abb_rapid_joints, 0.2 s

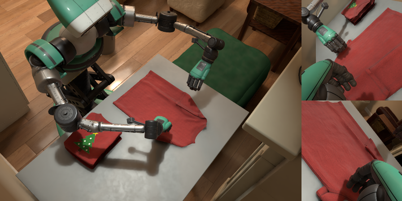R joints 101 28 -81 62 115 -77 -74, 629 -75 819, 8 0 -100, -22 97 -2, 22, tips 15 28 124, 21 65 125, 4 65 125, -12 66 122, -27 68 109. L joints 98 40 -61 62 108 -93 -71, 631 212 904, 7 -1 -100, 9 100 0, 28, tips 15 -26 124, 21 -68 125, 4 -68 125, -12 -68 122, -28 -70 109. Torso joints 127. Base. Camera 912 -602 1952, -30 47 -83, 80 60 5
T_ROB_R: MoveAbsJ [100.5,27.9,-81.0,62.3,115.2,-76.8,-73.8], vmax, fine, tool0;
T_ROB_R: g_MoveTo 22.5;
T_ROB_R: Set_thumb [15.0,27.9,124.5];
T_ROB_R: Set_index [20.9,65.3,125.4];
T_ROB_R: Set_middle [4.0,65.4,125.3];
T_ROB_R: Set_ring [-12.4,66.3,121.5];
T_ROB_R: Set_little [-27.5,68.1,108.8];
T_ROB_L: MoveAbsJ [98.4,39.8,-61.0,62.5,107.7,-93.0,-71.5], vmax, fine, tool0;
T_ROB_L: g_MoveTo 27.6;
T_ROB_L: Set_thumb [14.8,-25.5,124.1];
T_ROB_L: Set_index [20.8,-68.2,124.8];
T_ROB_L: Set_middle [3.8,-68.1,124.9];
T_ROB_L: Set_ring [-12.5,-68.1,121.5];
T_ROB_L: Set_little [-27.8,-70.3,108.9];
Set_torso [127.1];
Set_base [0.0,0.0,0.0];

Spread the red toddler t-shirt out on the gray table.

T_ROB_R: MoveAbsJ [100.3,27.9,-81.0,61.9,115.1,-77.0,-74.1], vmax, fine, tool0;
T_ROB_R: Set_thumb [15.2,28.2,124.6];
T_ROB_R: Set_index [20.9,65.5,125.9];
T_ROB_R: Set_middle [4.0,65.4,125.4];
T_ROB_R: Set_ring [-12.5,66.6,121.6];
T_ROB_R: Set_little [-27.4,67.9,108.8];
T_ROB_L: MoveAbsJ [98.5,39.8,-61.0,62.5,107.7,-93.0,-71.4], vmax, fine, tool0;
T_ROB_L: g_MoveTo 27.8;
T_ROB_L: Set_thumb [15.0,-24.9,124.1];
T_ROB_L: Set_index [20.8,-68.1,124.8];
T_ROB_L: Set_middle [3.8,-68.0,125.0];
T_ROB_L: Set_ring [-13.0,-68.4,121.8];
T_ROB_L: Set_little [-27.7,-70.4,108.9];
